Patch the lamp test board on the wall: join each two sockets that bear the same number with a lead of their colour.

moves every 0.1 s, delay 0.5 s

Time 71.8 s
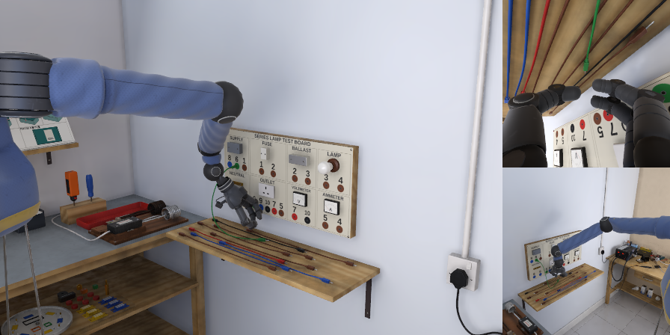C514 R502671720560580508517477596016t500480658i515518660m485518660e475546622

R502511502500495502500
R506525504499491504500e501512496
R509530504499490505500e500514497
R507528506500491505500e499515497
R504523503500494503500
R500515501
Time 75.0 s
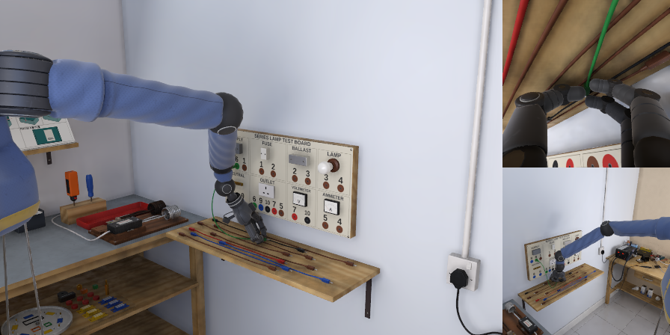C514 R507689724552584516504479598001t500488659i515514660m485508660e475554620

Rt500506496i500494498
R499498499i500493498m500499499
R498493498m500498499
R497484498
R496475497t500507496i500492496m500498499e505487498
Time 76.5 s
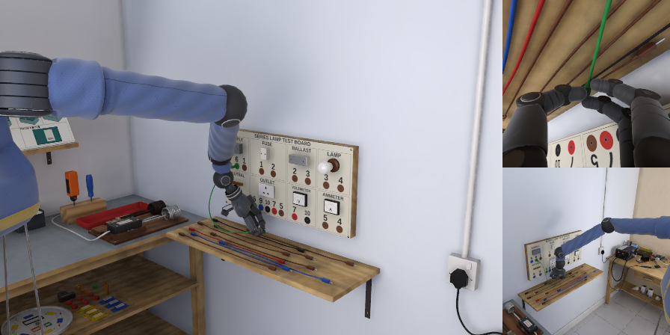C514 R506681723552584516503480598000t500489658i515515661m485503658e478548619

R498504499i500491496m500498499
Rt500505497i500492497m500499500
Rt500507496i500491496m500498499
R499499499t500508495i500490495m500497498
Rt500509494i500489494m500496497
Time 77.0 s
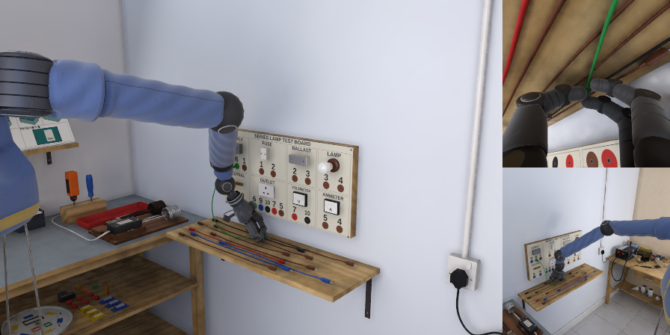C514 R507688724552584515504480598000t500489658i515515661m485503658e476553620

Ri500489495
Rt500504498i500495498m500499499
Rt500499500i500501500m500501501
Rt500498500i500502500m500503501
Rt500496500i500504500m500504500
Rt500495500i500505501m500505500
Rt500492500i500509500m500513501
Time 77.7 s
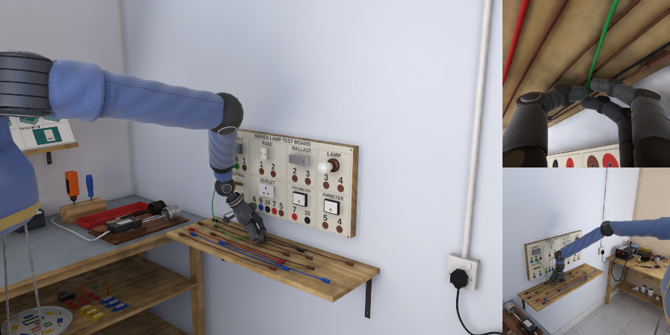C514 R507689724552584516503480598000t500490658i515515661m485502657e475554620

Ri500509500m500512502
Rm500510501
Ri500499500m500505501
Ri500494500
hold
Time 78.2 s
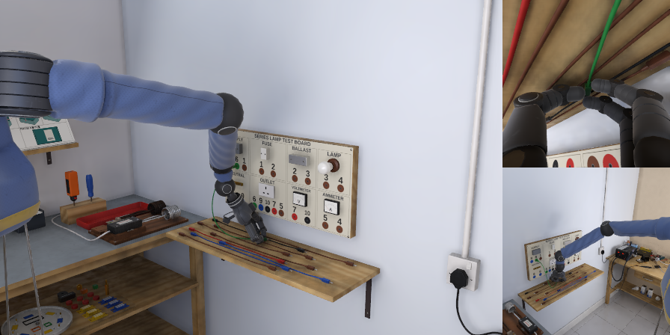C514 R507689724552584516503480598004t500486658i515518660m485506658e475554620

R499497499
R496484496
R493468493e509482495
R491459492e511477493
R491460491e510478493
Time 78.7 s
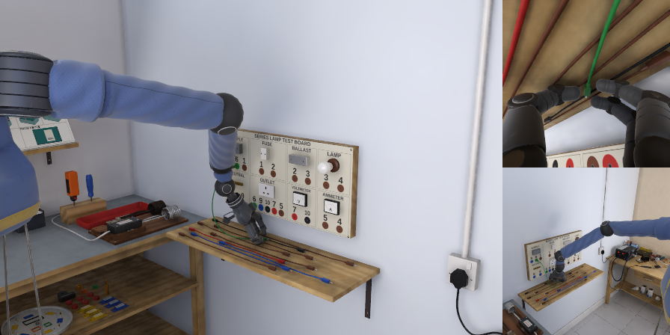C514 R507689724552584516503480598019t500480658i515524661m485519660e475554620

R493473494
R497489497
hold
hold
hold
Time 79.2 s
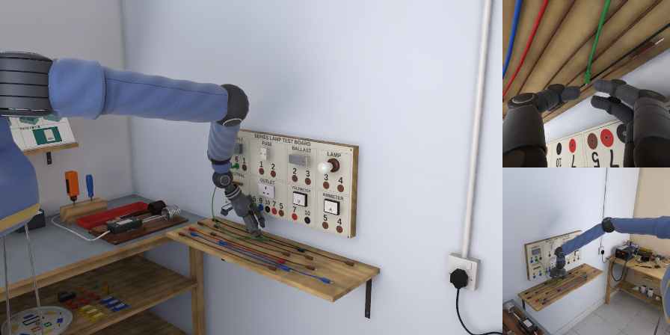C514 R505678722552584516503479598018t500479658i515520660m485519660e480546617

R502510503500496499500
R507523507499491499500
R509530509499490500500
R508528508499490500500e492517506
R505522505
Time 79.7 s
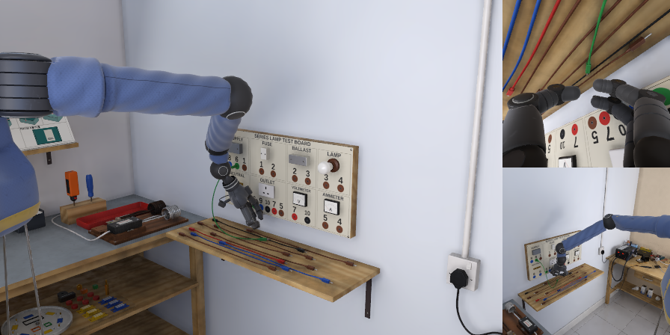C514 R503672721552584516503480598017t500479658i515520660m485519660e482542616

R501515502
R499509499501499500500
R499504499
hold
hold
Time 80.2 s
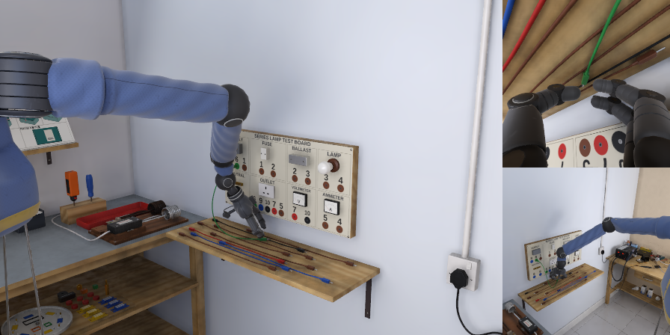C514 R507684724550584520490482598017t500479658i515520660m485519660e479548617

hold
R499498500
R499497500
R499497500t500499501
hold
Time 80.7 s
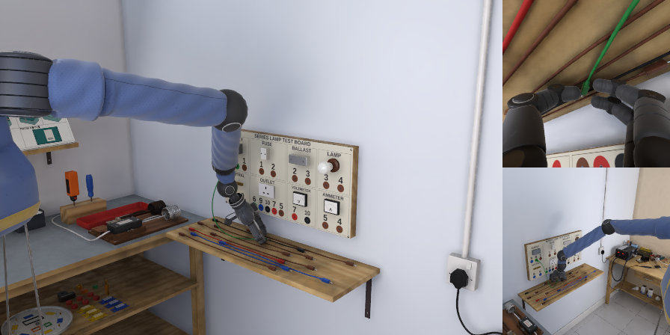C514 R508689725550584522488482598017t500480658i515520660m485519660e478551618

R499499499
R499501499
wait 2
Rt500505500i500495500m500495500
hold
Ri500495500m500495500
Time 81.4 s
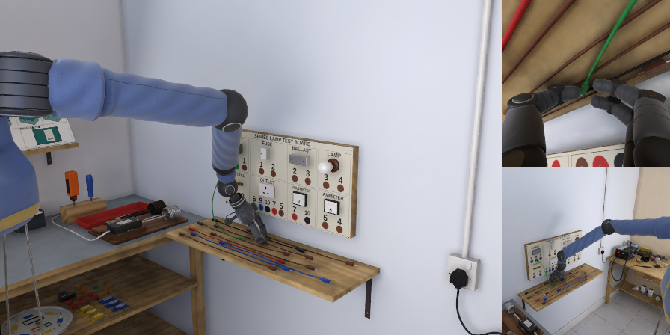C514 R508689725550584522488482598018t500479659i515520660m485519660e478551618

Rt500504500i500495500m500495500
Ri500495500m500495500
Rt500503500i500495500m500495500
Rt500499500i500500501m500495500
Rt500503497i500497498m500498498
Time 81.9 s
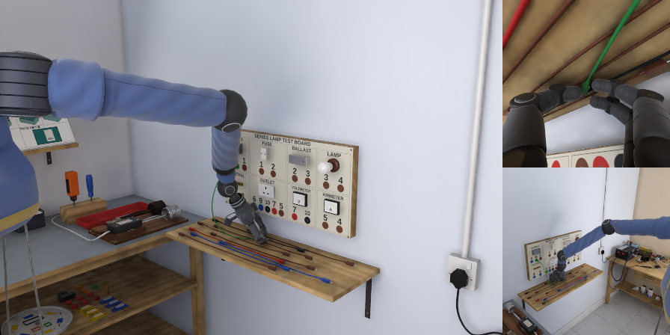C514 R508689726550584522488481598011t500483659i515517660m485516660e478551618

Rt500508494i500493496m500495496
Rt500512493i500489495m500493495
Ri500490496
Rt500511494i500488496m500496498
R499497499t500511493i500487495m500497499
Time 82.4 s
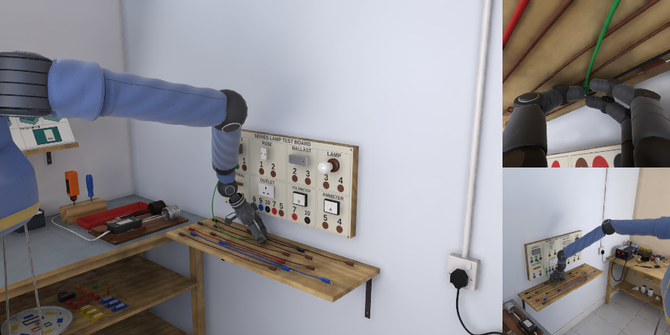C514 R508689726549584522488481597003t500486659i515514660m485509660e478551618

R499492499t500512493m500497499
R498484498t500511494m500498500
R495476497t500507496i500490496m500501501e503488500
R495477496t500505497i500492497m500502502
Rt500506496i500491496m500501501
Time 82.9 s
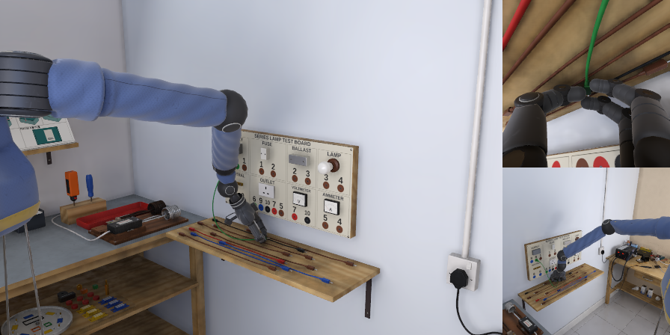C514 R508689725550584522488481597000t500488658i515514659m485502656e478551617

Rt500505496m500501500
R500499500i500492497
hold
hold
R498497499
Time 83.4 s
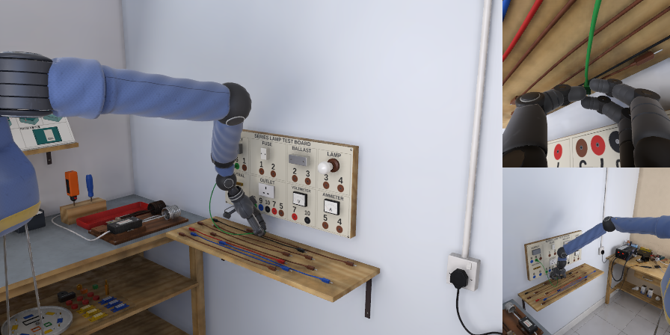C514 R507681724550584522488481597000t500488659i515514660m485503657e481546616

hold
hold
hold
hold
hold
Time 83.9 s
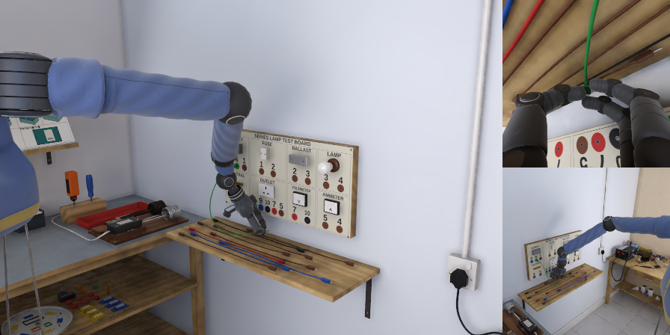C514 R507681724550584522488482598000t500488659i515514661m485504657e481545616

R492492498500492500500t500507496i500491495m500499500
R485487498501484499500t500508495i500490494m500498499
R481490501501482499500t500509494i500489494m500497499
R479496505501482500500t500511493i500487493m500496498
R479500511501482501500t500513492i500486492m500496498e504496495
R482502513501482501500t500514491i500484491m500495497e503497496
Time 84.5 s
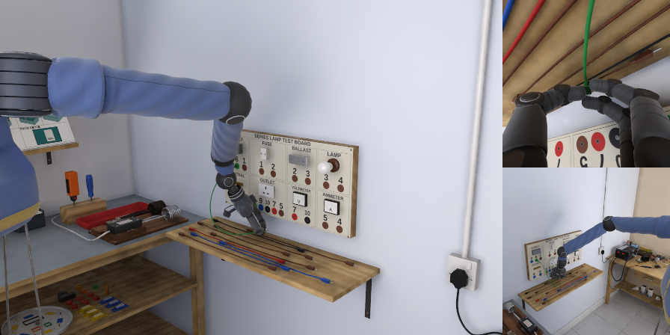C514 R507681724550584522488482598000t500488659i515514661m485504657e481545616

R488496515501481500500t500516489i500482490m500494496e504502494
R496491515502483500500t500517488i500481489m500493496e508506487
R499491509502489500500e505505492
Rt500518488i500479488m500492495e501504498
R499497500t500516489i500480489m500493496
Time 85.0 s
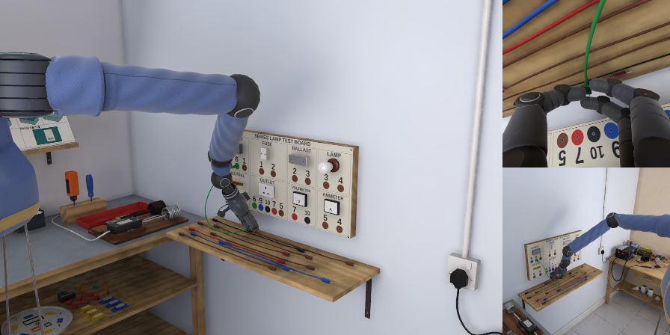C514 R497678727541583538457481588000t500488659i515514661m485501656e487540609

Rt500513492i500483491m500496498
Rt500510494i500485492m500499499
Rt500508495i500487493
R499499499
Rm500499499
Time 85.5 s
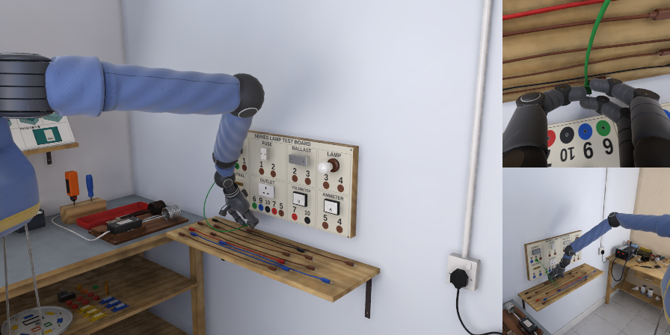C514 R494676733531582548438480576000t500489659i515515662m485500657e490539605

hold
hold
hold
R501490497500508500500
R503482494499516500500
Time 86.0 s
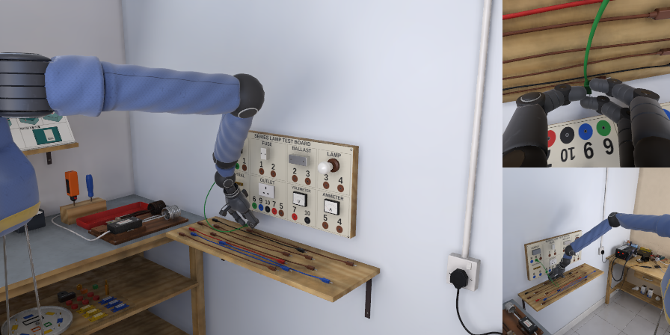C514 R494677733531582548438480576000t500489660i515514662m485501657e490539605

R505483490499518500500t500509494i500486492m500498499
R508490485499518500500t500511493i500485491m500497498
R511496483499519500500t500513491i500483490m500495497
R511499483499519500500t500515490i500482489m500494496e492509510
R510502483499519500500t500516489i500480488m500493495e491510511
R510503484499518499500t500518488i500479487m500492495e490512512
